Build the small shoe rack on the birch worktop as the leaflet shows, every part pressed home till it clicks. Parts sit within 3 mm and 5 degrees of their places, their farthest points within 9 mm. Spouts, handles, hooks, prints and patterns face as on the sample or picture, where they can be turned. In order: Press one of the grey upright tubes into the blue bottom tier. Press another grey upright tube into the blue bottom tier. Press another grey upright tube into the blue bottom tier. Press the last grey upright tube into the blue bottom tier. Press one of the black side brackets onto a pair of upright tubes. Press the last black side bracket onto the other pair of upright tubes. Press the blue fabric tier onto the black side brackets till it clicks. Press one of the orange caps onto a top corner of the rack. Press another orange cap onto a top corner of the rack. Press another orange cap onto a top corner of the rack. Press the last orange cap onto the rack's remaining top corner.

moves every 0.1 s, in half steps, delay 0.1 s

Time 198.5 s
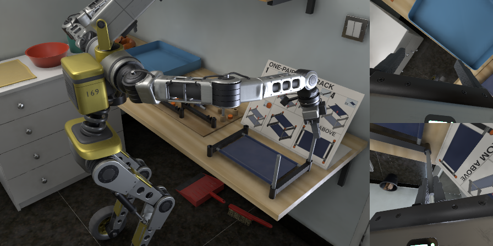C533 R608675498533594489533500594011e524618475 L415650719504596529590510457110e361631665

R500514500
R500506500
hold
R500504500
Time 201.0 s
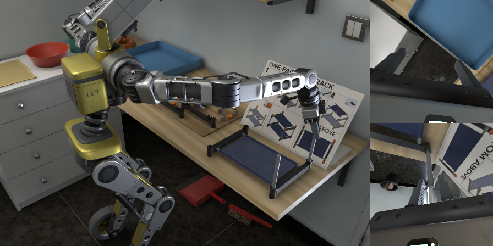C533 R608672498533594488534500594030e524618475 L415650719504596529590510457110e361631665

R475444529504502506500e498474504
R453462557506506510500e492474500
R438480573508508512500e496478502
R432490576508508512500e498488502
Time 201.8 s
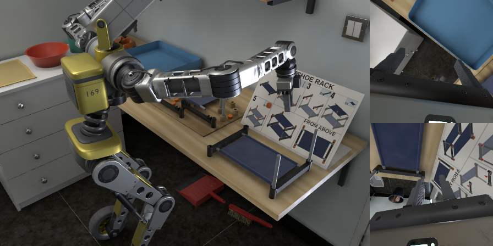C533 R585660524519598495541497591035e523610476 L415650719504596529590510457110e361631665

R430506578508508514500
R430506578508508514504
R432506578508508514500e507490528
R432506580508508514503e507488532
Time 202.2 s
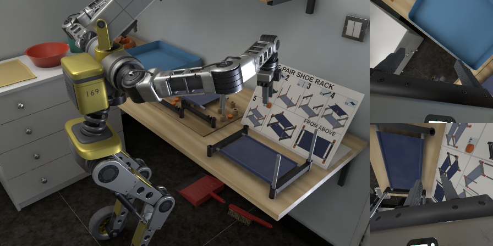C533 R570661541509600500548496588042e525610481 L415650719504596529590510457110e361631665

R432506580508508512500
R432506580508506512500
R430506580506506514500
R430506578506508514500
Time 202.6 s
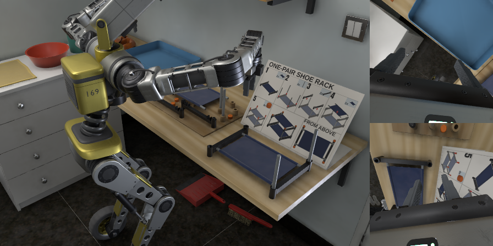C533 R555663559499600505553497585045e527608489 L415650719504596529590510457110e361631665

R434506576506508514500
R438506571506506512500e505496546
R451506557506506510500e503496538
R465506541504504508500e501498528
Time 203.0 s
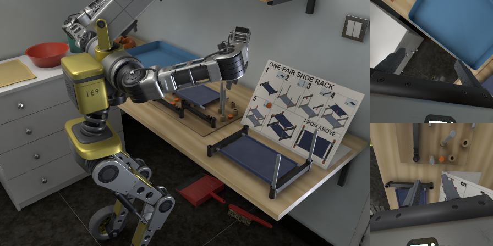C533 R540664575490599508557499582045e528607499 L415650720504596529590510457110e361631665

R475508529502502506500
R484510520502502504500
R492506510
hold
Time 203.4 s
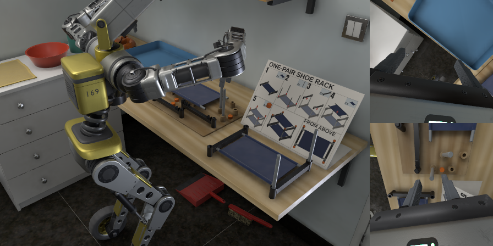C533 R535666581486598510559500580045e529608505 L415651720504596529590510457110e361631665

R500500500
hold
R500504500
R500518500
R500536500
R500550500
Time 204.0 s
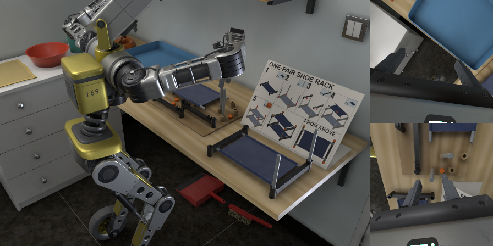C533 R535668581486598510559500581045e529608505 L415650719504596529590509457110e361631665

R500556498
R500546500
R500532500
R500516500
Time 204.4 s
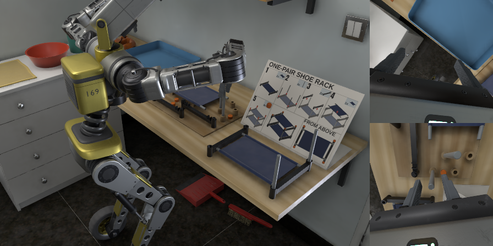C533 R535678581486598510559500581045e530613505 L415650719504596529590510457110e361631665

hold
R500500500
R500500500500500500460
R500500500500500500460
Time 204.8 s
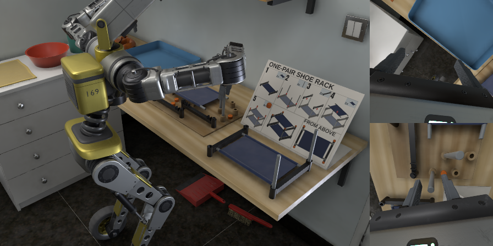C533 R535680581486598510559500581045e530614505 L415650719504596529590510457110e361631665

R500500500500500500467
hold
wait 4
R500486500
R500470500
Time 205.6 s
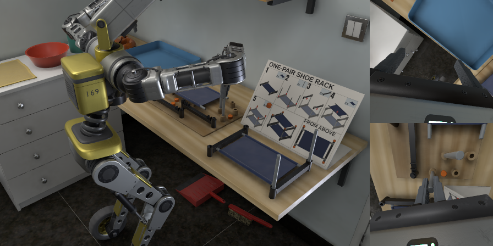C533 R535680581486598510559500581011e530614505 L415650719504596529590510457110e361631665

R500456500
R500450500
R500446500
R498446494
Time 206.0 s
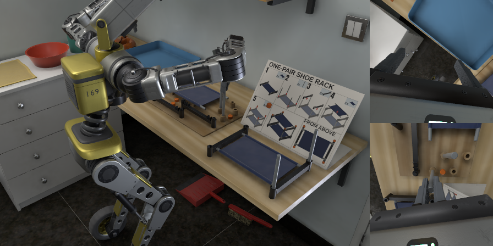C533 R535672581486598510559500581011e530611505 L415650719504596529590510457110e361631665

R491458468e491474466
R482476438
R474492415500498500500
R470504405
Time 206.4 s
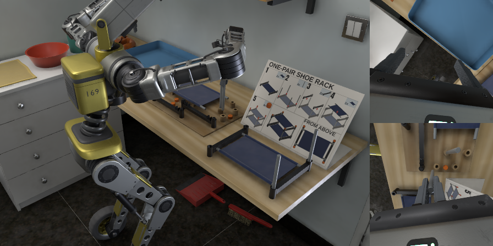C533 R533663574486598511559500580011e528606497 L415651720504596529590509457110e361631665

R468506401
R468506399498498502500
R468504399
R468502399
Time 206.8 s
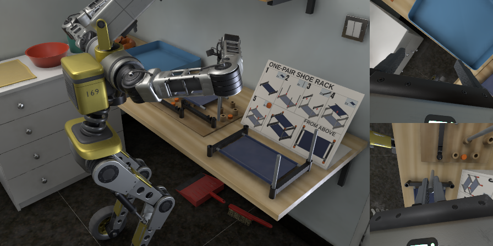C533 R526664553486598511558499581011e523610475 L415650719504596529590509457110e361631665

R470500403500498500500
R472502409
R478502425
R485502446498498500500
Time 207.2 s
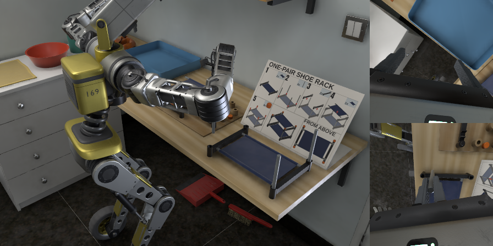C533 R520664531486598511557499582011e511618456 L415650719504596529590509457110e361631665

R489506464
R493510476
R496508486
hold
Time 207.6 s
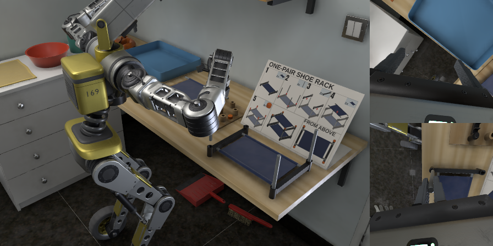C533 R517665522486599510557499582011e504623449 L415650719504596529590509457110e361631665

hold
hold
R500510500
R500520500
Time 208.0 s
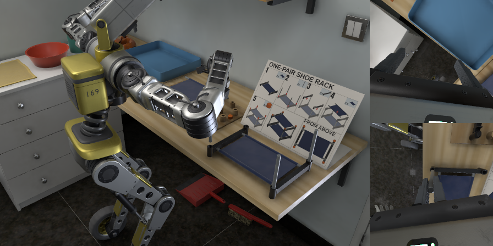C533 R517666522486599510557500582011e504624448 L415650719504596529590510457110e361631665

R502522500
R502518500
R500518500
R500518500
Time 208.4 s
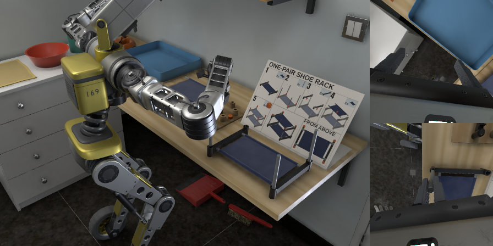C533 R517670522486599510557500582011e503625448 L415650719504596529590510457110e361631665

R500520500
R500524500
R500526500
R500524500
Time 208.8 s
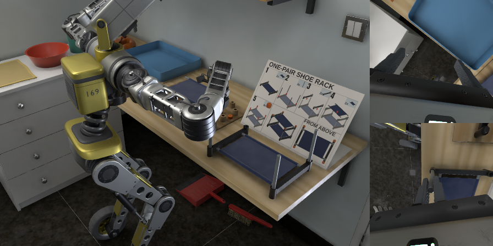C533 R517675522486598510557500582011e503625448 L415650719504596529590510457110e361631665

R500514500
hold
hold
R500512500
R500520500
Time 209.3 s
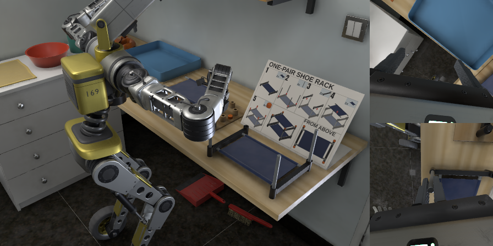C533 R517678522486599510557500582011e503626447 L415650719504596529590509457110e361631665

R500528500
R500534500
R500536498
hold
hold
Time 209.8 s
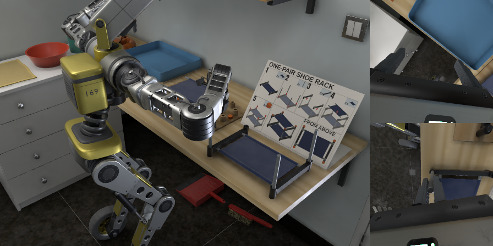C533 R517678522486599510557500582011e503626447 L415651720504596529590509457110e361631665

hold
R500538500
R500542500
hold
hold
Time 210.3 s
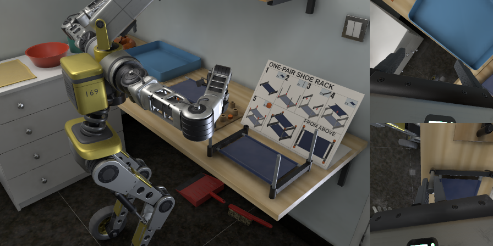C533 R517679522486599510557500582012e503626447 L415651719504596529590509457110e361631665

hold
R500524498
R500514498
R500504500
R500496500
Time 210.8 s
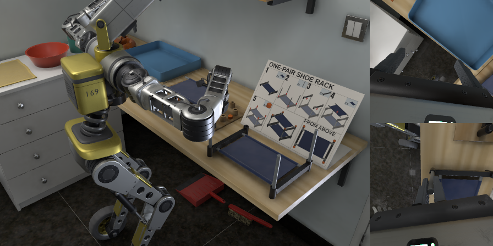C533 R517679522486599510557500582011e503626447 L415651720504596529590509457110e361631665

R500494500
hold
hold
R502498500500500500500
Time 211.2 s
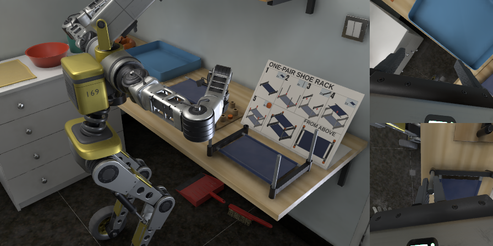C533 R517678522486598510557500582011e503626447 L415650719504596529590510457110e361631665

hold
R500500500
R500504500
R500508500500500500519
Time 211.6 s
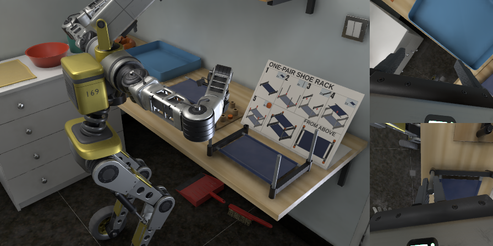C533 R517678522485598510557500582011e503626447 L415650719504596529590510457110e361631665

hold
R500498500
R500484500
R500468500
